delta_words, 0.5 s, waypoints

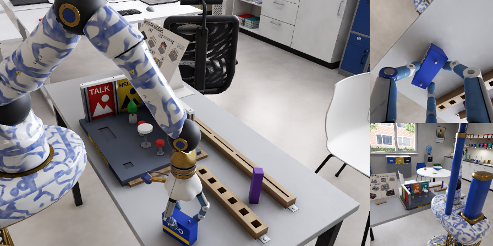R 7 666 599, 0 100 0, 62 0 79, 52, tips 0 -34 146, 29 17 147, -29 17 146. Base. Camera 735, 1 54 84, 100 -2 0

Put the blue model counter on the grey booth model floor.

R down 11 tipaway 0 close 9t500499500i493496500m505497500 B500500500
